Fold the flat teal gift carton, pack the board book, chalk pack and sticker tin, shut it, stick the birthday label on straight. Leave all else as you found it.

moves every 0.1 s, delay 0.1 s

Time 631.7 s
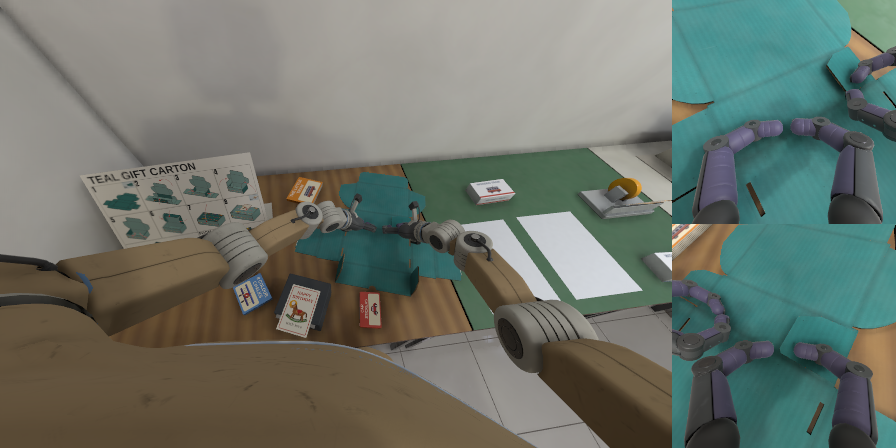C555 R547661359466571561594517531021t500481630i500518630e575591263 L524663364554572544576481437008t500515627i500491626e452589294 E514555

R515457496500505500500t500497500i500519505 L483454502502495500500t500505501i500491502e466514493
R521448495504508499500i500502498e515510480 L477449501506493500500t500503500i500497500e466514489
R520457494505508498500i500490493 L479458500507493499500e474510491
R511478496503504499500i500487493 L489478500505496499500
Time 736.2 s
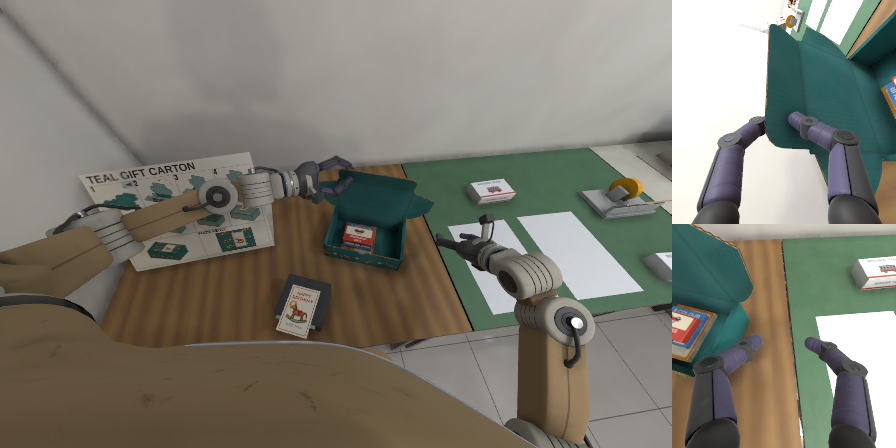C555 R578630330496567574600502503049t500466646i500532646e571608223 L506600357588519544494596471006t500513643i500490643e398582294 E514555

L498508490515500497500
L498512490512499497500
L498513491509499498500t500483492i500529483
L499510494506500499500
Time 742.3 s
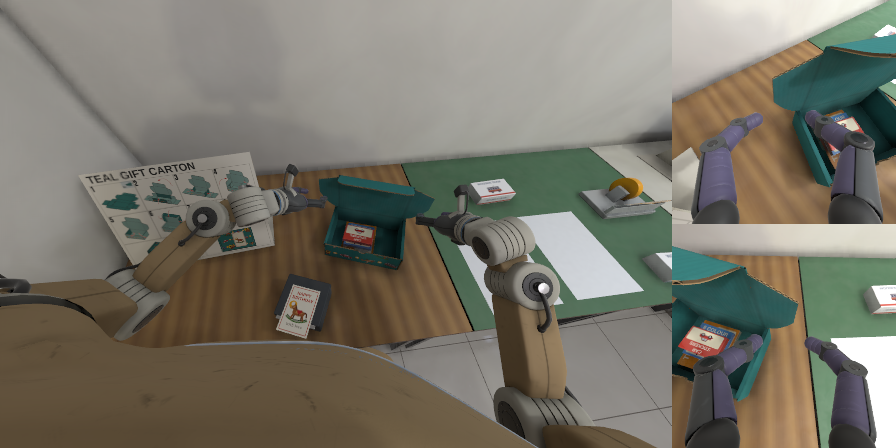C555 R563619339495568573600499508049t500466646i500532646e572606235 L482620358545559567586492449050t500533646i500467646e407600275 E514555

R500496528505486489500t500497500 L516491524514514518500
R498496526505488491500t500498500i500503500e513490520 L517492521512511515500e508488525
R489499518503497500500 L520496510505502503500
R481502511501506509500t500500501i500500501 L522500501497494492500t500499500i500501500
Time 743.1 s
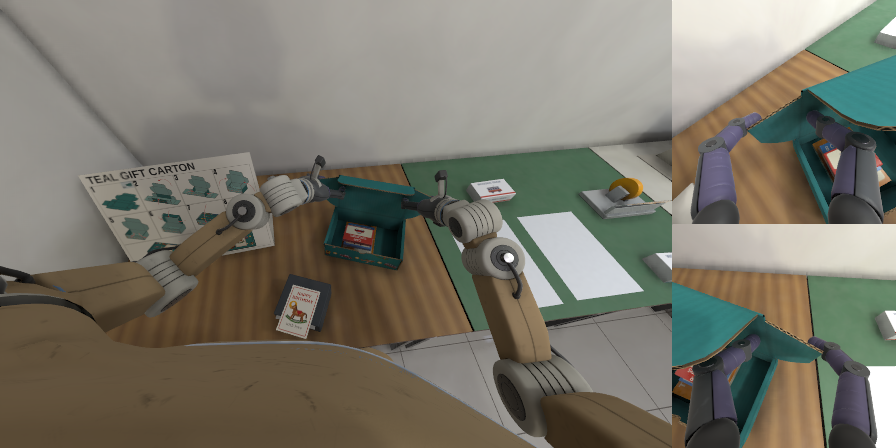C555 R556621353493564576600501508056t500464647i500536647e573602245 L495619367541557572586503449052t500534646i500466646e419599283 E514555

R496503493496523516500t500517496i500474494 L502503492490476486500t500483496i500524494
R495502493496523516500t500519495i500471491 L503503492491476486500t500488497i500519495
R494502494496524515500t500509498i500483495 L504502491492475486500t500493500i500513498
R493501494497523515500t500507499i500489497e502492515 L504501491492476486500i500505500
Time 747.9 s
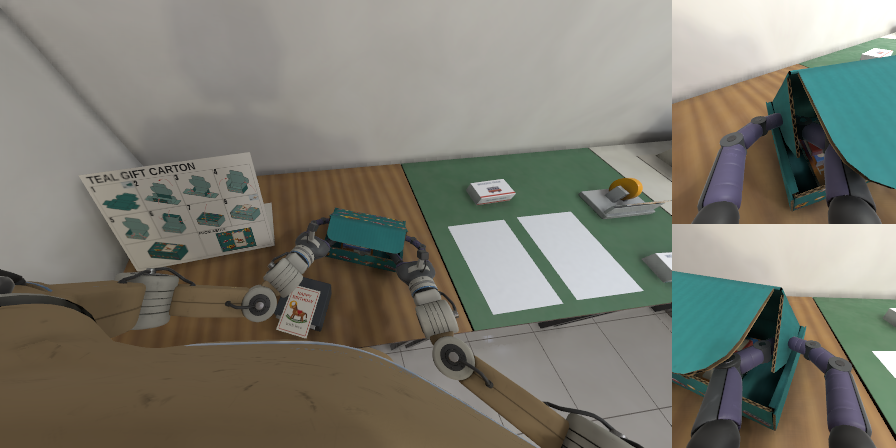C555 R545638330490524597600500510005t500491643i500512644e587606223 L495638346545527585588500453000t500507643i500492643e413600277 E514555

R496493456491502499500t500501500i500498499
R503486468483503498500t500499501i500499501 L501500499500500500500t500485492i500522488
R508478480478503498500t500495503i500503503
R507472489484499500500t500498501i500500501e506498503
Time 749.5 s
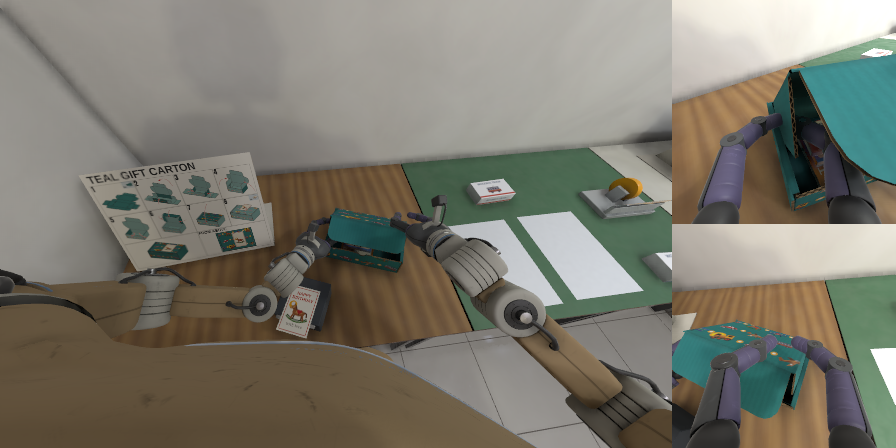C555 R541612336485557581599513509016t500484646i500516647e593600240 L495638346545527585588500453000t500506643i500492643e413601277 E514555

R492516542477508504500
R492524538482506503500
R499538530490504501500 Li500522490
R503549521
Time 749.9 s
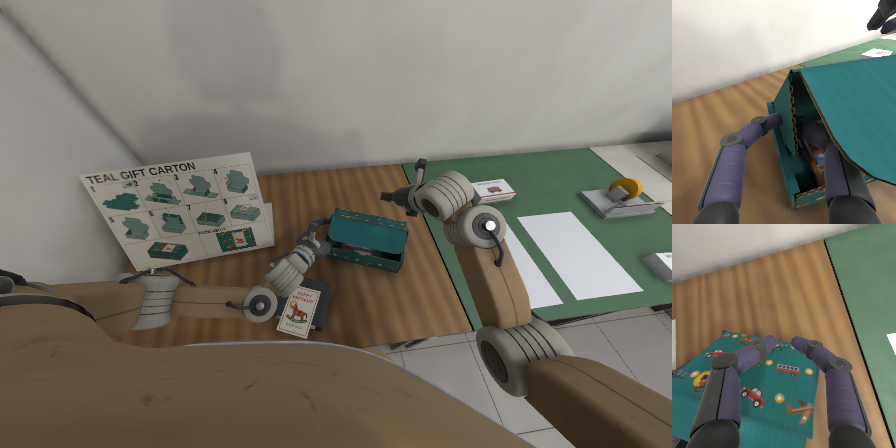C555 R539620353490579560598519492016t500484646i500516647e568595259 L496638346546527585588500453000t500507643i500493643e413601277 E514555

R506545512
R505536507e506496505
R503527503
R503522501
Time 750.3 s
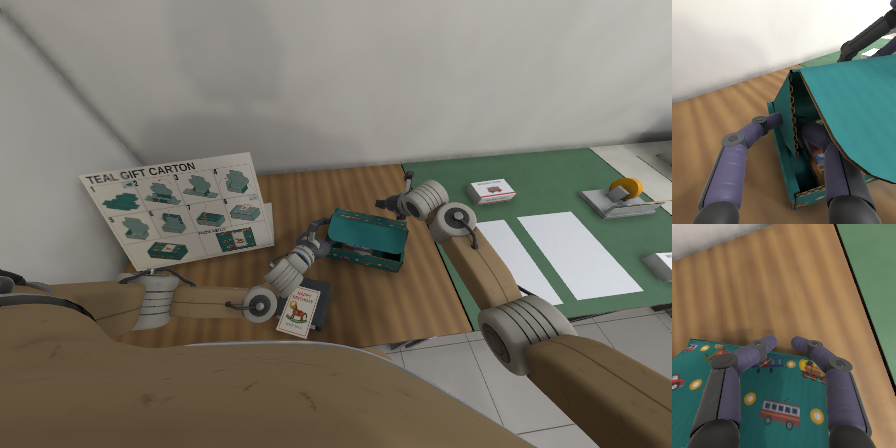C555 R540638360491581558598518489016t500484646i500516647e569591263 L495638346545527585588500453000t500507643i500493644e413601277 E514555

R502513499
R502504499
hold
hold
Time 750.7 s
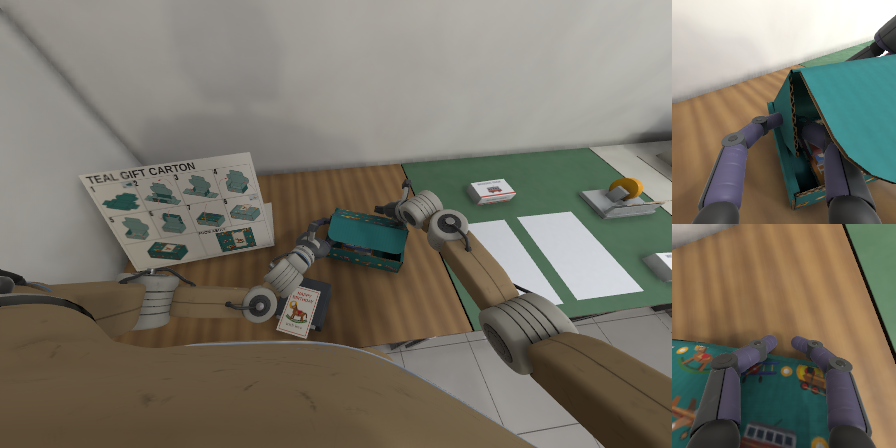C555 R540645361491581558598518490016t500484646i500516647e569591263 L495638346545527585588500453000t500507643i500493644e413600277 E514555

R501499498 L501500499t500486492i500519490
R501499497501500500500 L501499498t500491495i500512494
R501499497502500500500 L502499497t500497499i500505499
R501499497502501500500 L503499497t500501500i500499500
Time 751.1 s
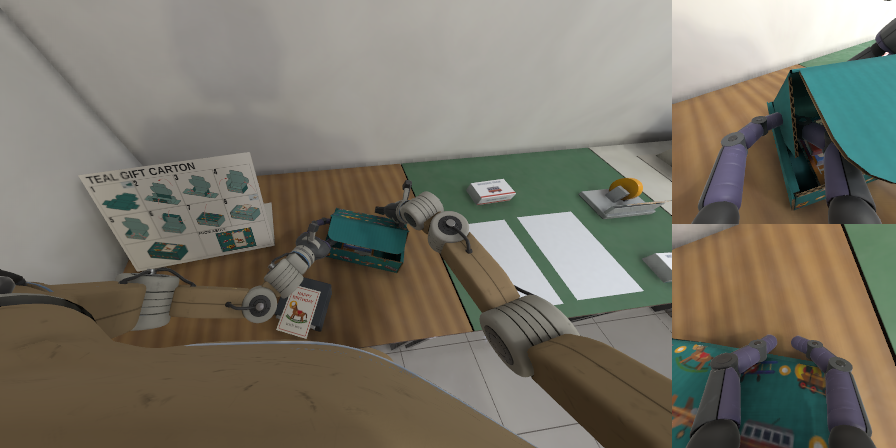C555 R541645360491580559598518490016t500484646i500516647e570592263 L495638346545527585588500453000t500507643i500492644e413601276 E514555

R501498497502501499500 L502498496t500503500i500498500
R501499497 L501498492t500500499i500501499
R501499497501500500500 L494500474t500502500i500500499
L488501454t500505501i500496500e487504479
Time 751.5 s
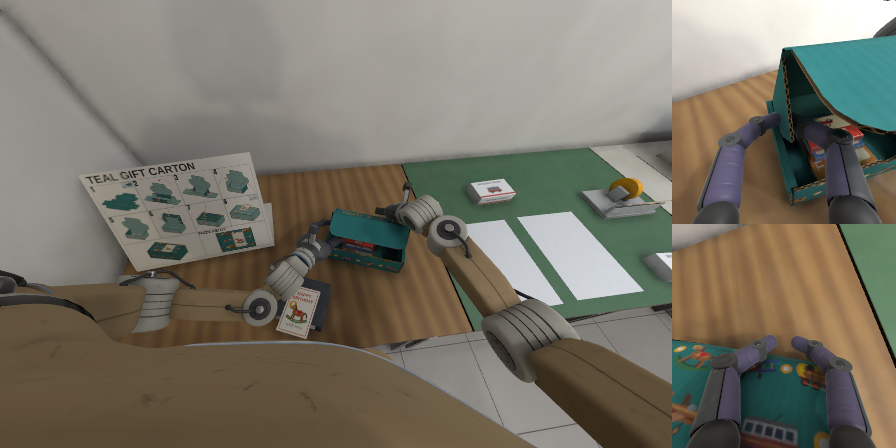C555 R541645360492579561598518489016t500484646i500516647e570593261 L496637343545527585588500453003t500509643i500489645e413601275 E514555

L482497450496501502500t500508502i500493501
L478492457492502505500t500504502i500496502
L475486469487503508500t500502502
R501499499502499501500 L477480479484504510500i500501501
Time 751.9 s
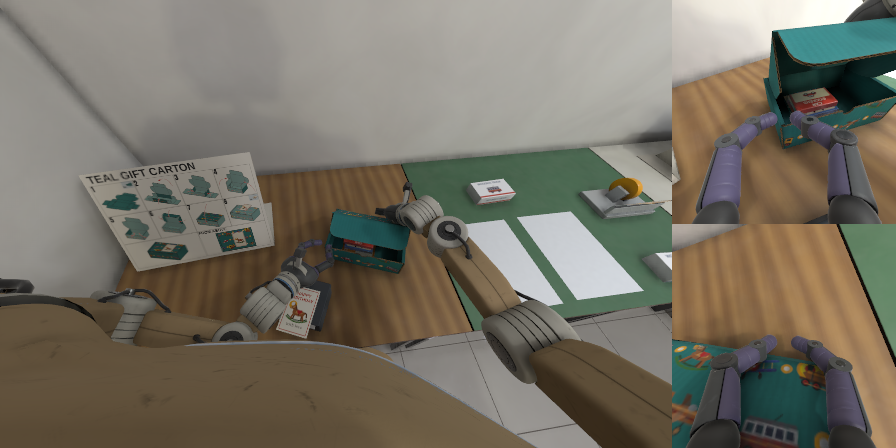C555 R541645360492579561598518489016t500484646i500516647e570593261 L488637324546537581587500450015t500515645i500484646e405601268 E514555

R502500499507495504500 L490474484490507506500t500496499i500506498
R502502499513490508500 L507470486500510500500t500499500i500499500e489490510
R503502498518487511500 L521467488508511495500t500496499i500504499
R504502498520485512500 L531468490511511492500t500502501i500499502
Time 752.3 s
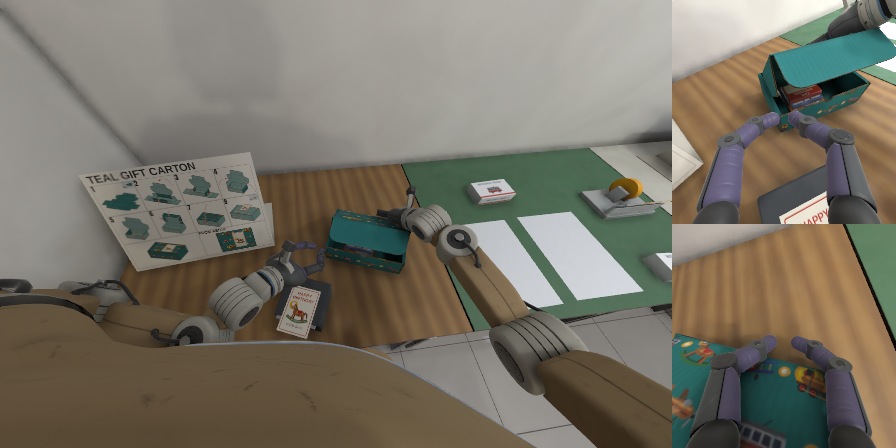C555 R541645360480570568597526501016t500484646i500516647e574595257 L486626317553547571580500441010t500513645i500487645e396596270 E514555

R503501498517487510500 L544480493507509494500i500499501
R501500498512490508500 L555495496501505499500
R502501498510492506500 L562502498498502502500t500501500e562521505
R502501499509493505500 L560502497496501503500e562515505
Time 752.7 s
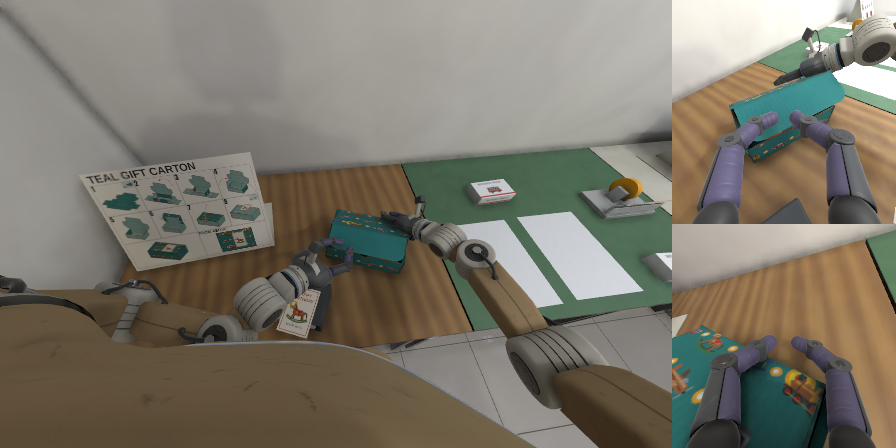C555 R541645361460552576591535523016t500484646i500516647e580597253 L506620315562539568574500433012t500515646i500486647e406600271 E514555

R501500498506495503500 L537501497
L511499498
hold
hold
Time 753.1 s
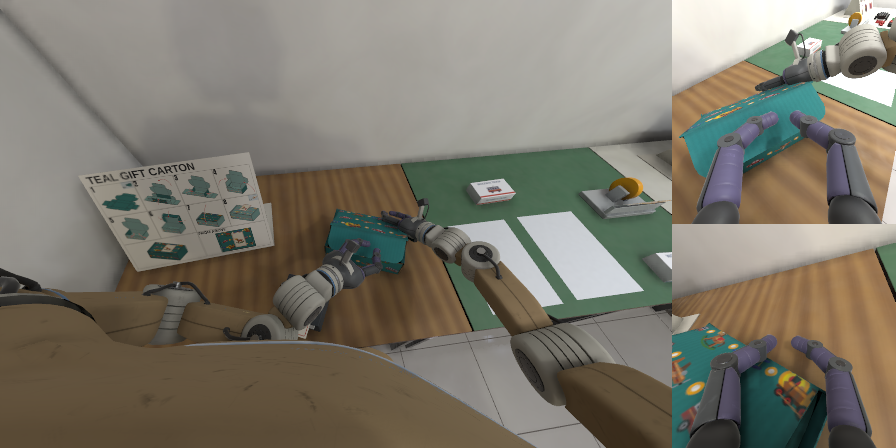C555 R541646361455547576588537530016t500484646i500516647e581596254 L519621315562542567574500432013t500515646i500486647e422604272 E514555

hold
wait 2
L499499499
hold
hold
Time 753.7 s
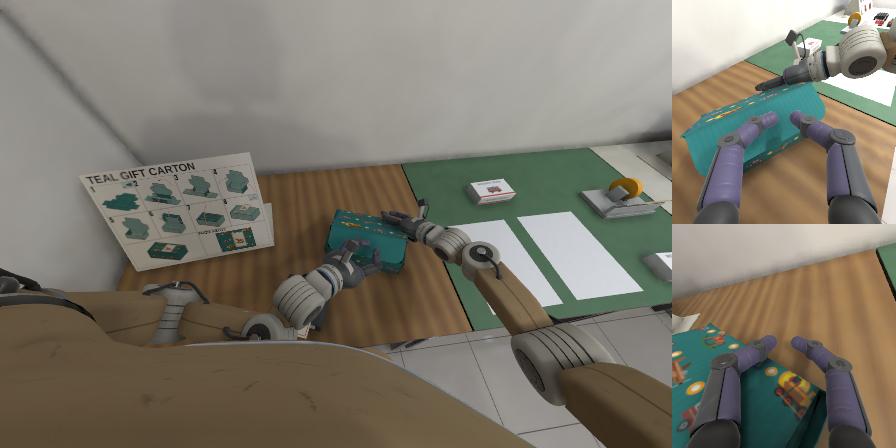C555 R541646361455547576588537530016t500484646i500516647e581596254 L519621315562542566573500432013t500515646i500486647e422604272 E514555

hold
R501500497502500500500 L501507498500500501500
R502500496 L502515498499499502500
R503499495502500500500 L503517499498498502500
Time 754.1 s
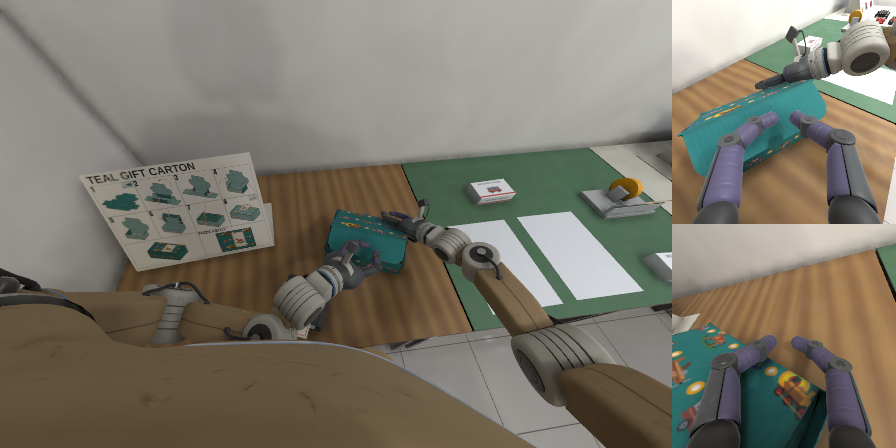C555 R541646360455546576588536530016t500484646i500516647e581596254 L519623315561543566574500432013t500515646i500486647e422604272 E514555

R502499495502500500500 L503516501497498502500
L503514504495496504500
R500499498 L503512507494494505500
L504510510493494506500e519499505
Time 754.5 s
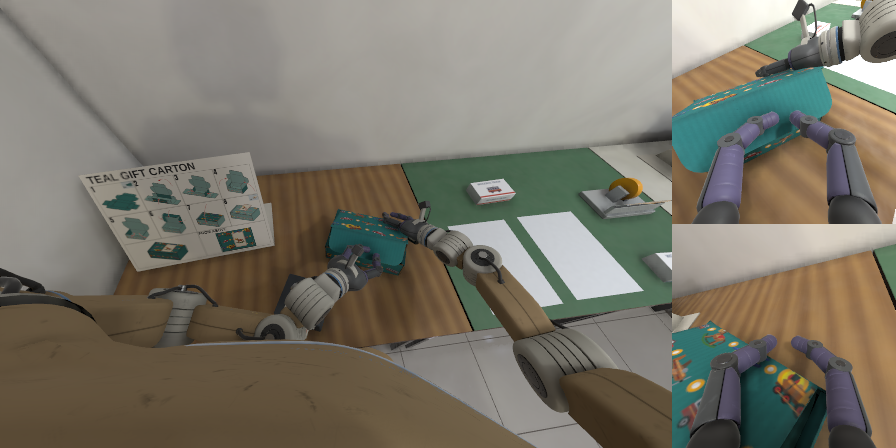C555 R542646359455546577588536531016t500484646i500516647e582597252 L521630316556549567577500436012t500515646i500486646e425605271 E514555

R500499499502500500500 L504509512493494506500e518498508
L504507513493495505500
R499498499502500500500 L504506512494496504500i500497502
R499498498 L502503508497497502500
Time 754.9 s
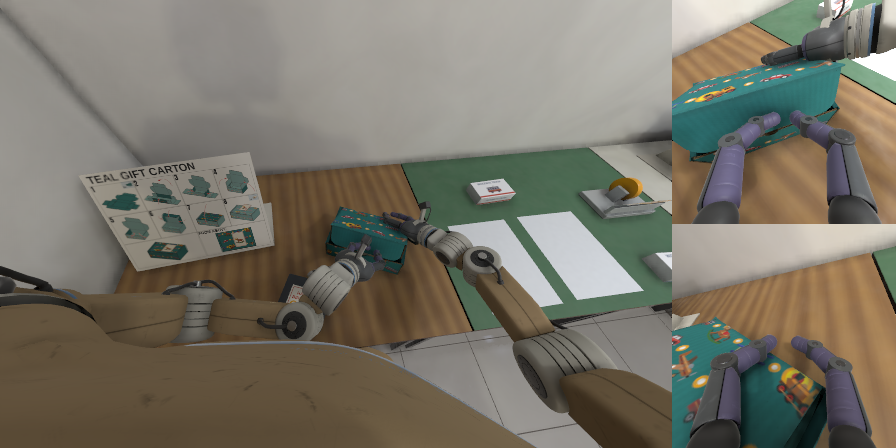C555 R542646360455544577588535531016t500484646i500516647e582597252 L522635322546560565582500442010t500515646i500488645e433605273 E514555

Li500496502
L500499500i500494503
hold
R500499498501501499500 L500499499500501500500i500493503
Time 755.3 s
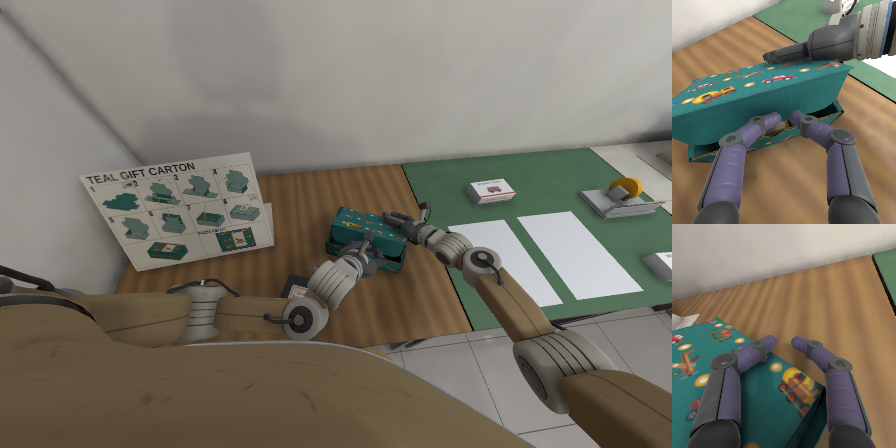C555 R542646359455544578588535531016t500484646i500516647e582598252 L522635323544562565583500444010t500515646i500489646e435604273 E514555

R503499498506504498500 L501505499500504500500i500493503
R507498498511507496500 L502510497500507500500i500493503
R505498498514506495500 L501510496i500494502
R502498497514504495500 L499509496500503500500
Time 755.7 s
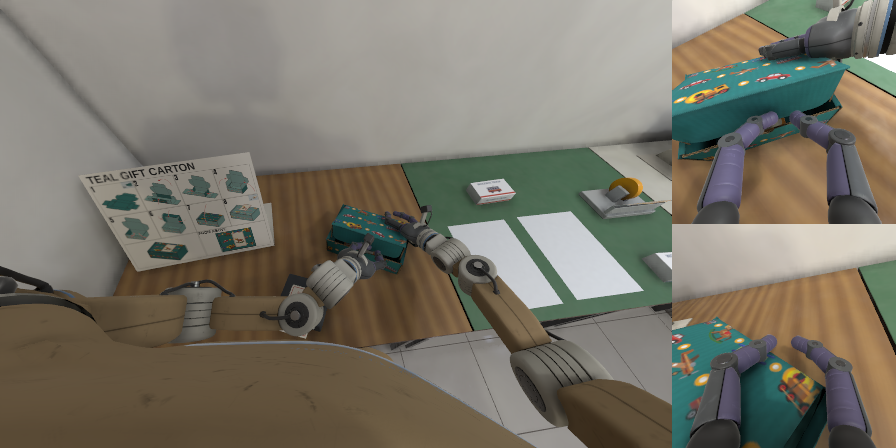C555 R544645360461538584591529529016t500484646i500516647e581600249 L523638322548562562580500439014t500515646i500485648e433605272 E514555

R500499497513502496500 L499506496
R499500497511501497500 L499504496501501499500
R500500497508501498500 Li500498500
hold
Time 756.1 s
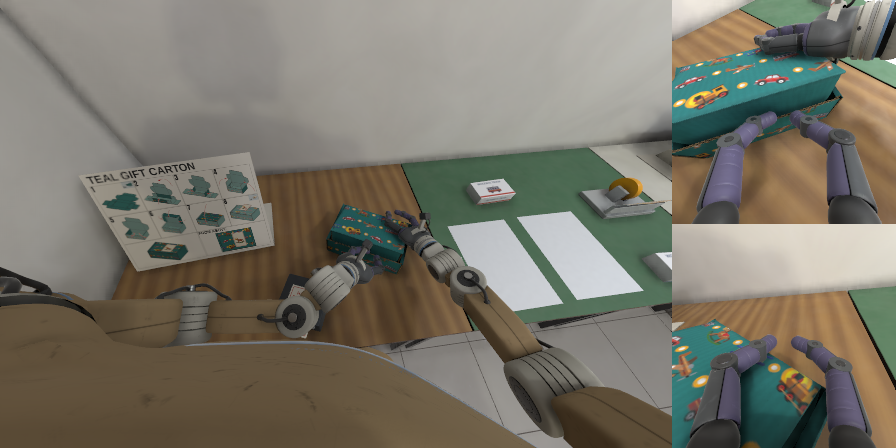C555 R545644360464526590593520531016t500484646i500516647e578601246 L523642321549561562579500438015t500515646i500484648e431605271 E514555

Li500499500
hold
L499495500i500499500
R502500497505503498500 L490482498499501501500e490497508
R505500496508506497500 L481468499497503502500e482495513
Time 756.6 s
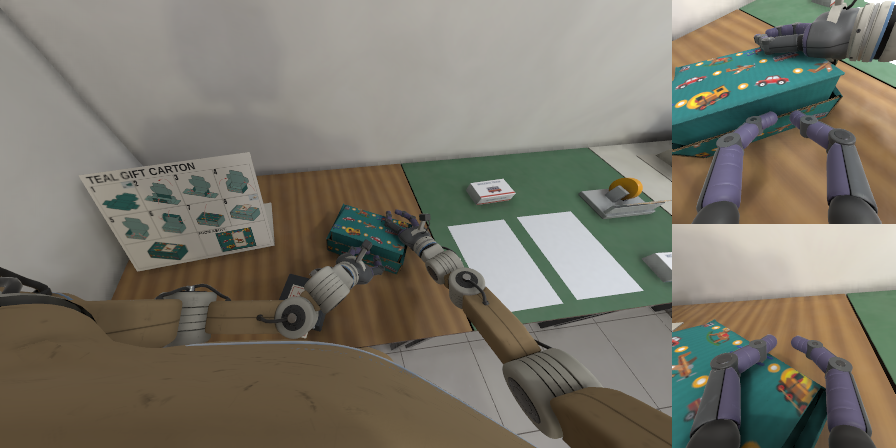C555 R545644360465525590593519531016t500484646i500516647e578602246 L523641321549561562579500438014t500515646i500485647e431605271 E514555

R504500497507505498500 L481464511496504503500i500501500
L487469526497503503500
R500497498 L496487531498502502500i500502500
R500496497501500501500 L504507527499501501500
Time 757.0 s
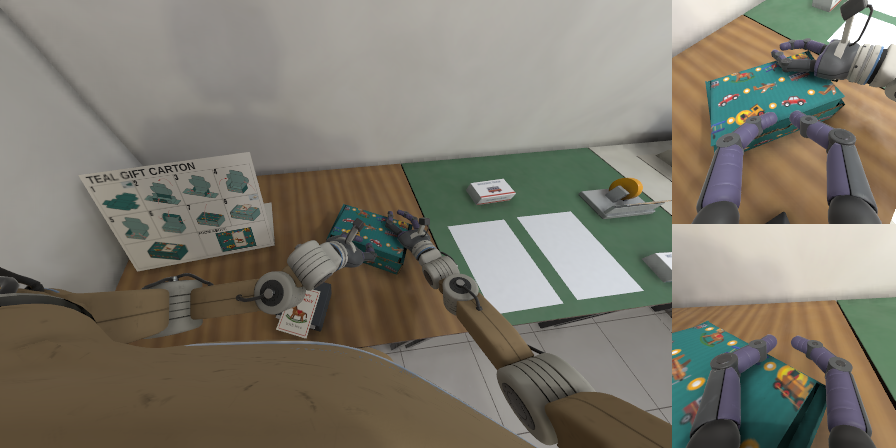C555 R546644359470520593595515527016t500484646i500516647e576603244 L516629326549566557576500435014t500515646i500485647e425604274 E514555

R500493496500500501500 L505520515
R499490496 L502523504
R498487496499500501500e507500495 L500523499
R498486495497500501500 L499522498
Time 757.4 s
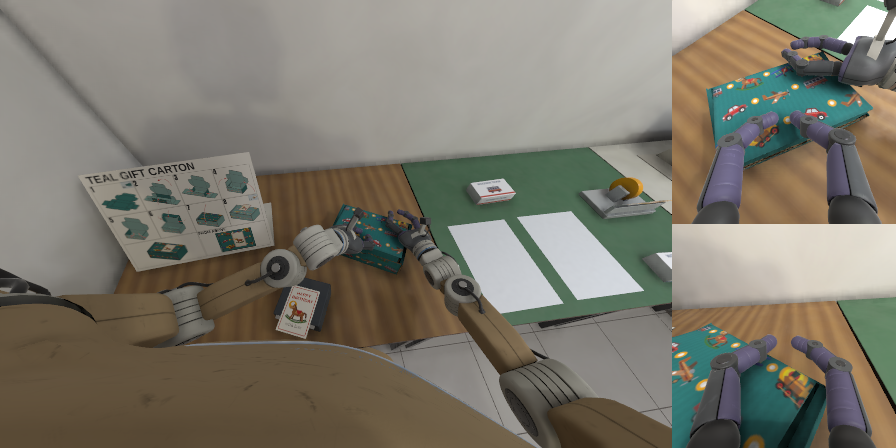C555 R546642358470521593595516527016t500484646i500516647e576603242 L517635334549567556575500434013t500515646i500486647e429606270 E514555

R498481494495500502500 L499518498
R497478492494500503500 L499514499
R498485494 L500506499
R499494498
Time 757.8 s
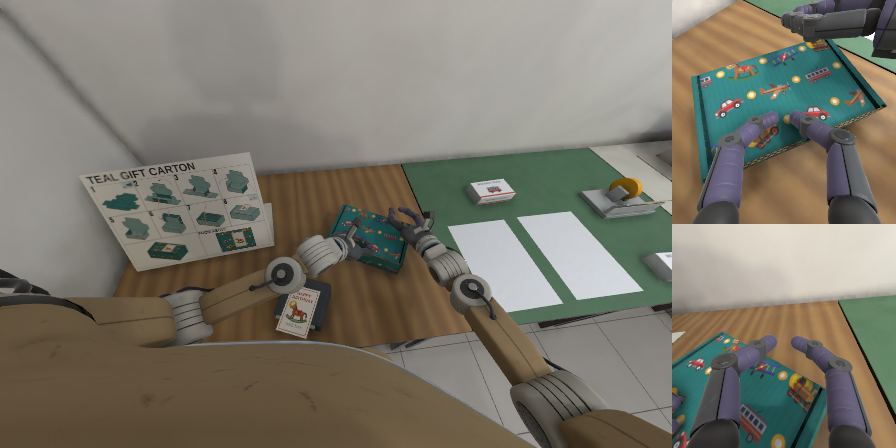C555 R545635356470526592595520525016t500484646i500516647e580604238 L517643334549566556575500434012t500515646i500486646e429606268 E514555

hold
hold
hold
hold
R507493480498496493500t500502499i500496499 L489487494506504502500i500499501e482498504
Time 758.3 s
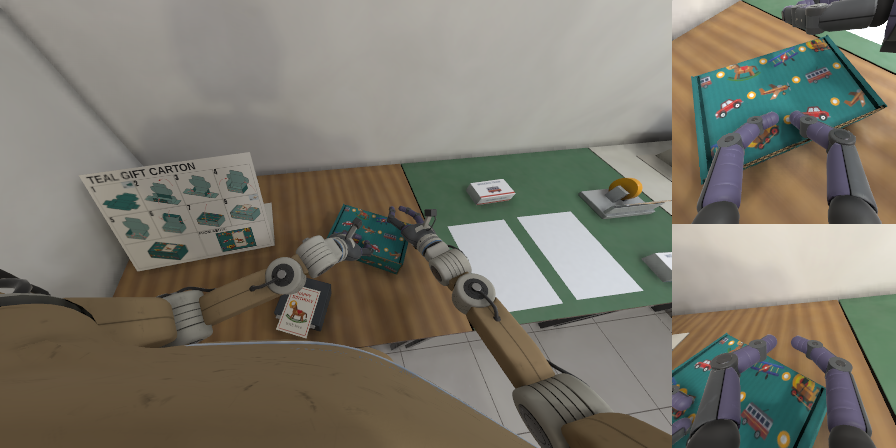C555 R545634356470527591594521525016t500484646i500516647e580604238 L517643334549566556575500434012t500515646i500486646e429606269 E514555

R514487460495492486500t500508497i500488495 L478472488513509503500t500502501i500497501
R515484451494491483500t500504500i500495500 L471473478518513505500i500498500
R514485454495491484500t500502501i500498501 L465486468521515508500t500503500i500498500
R509491471497494490500t500501502i500500503 L463495463523516510500
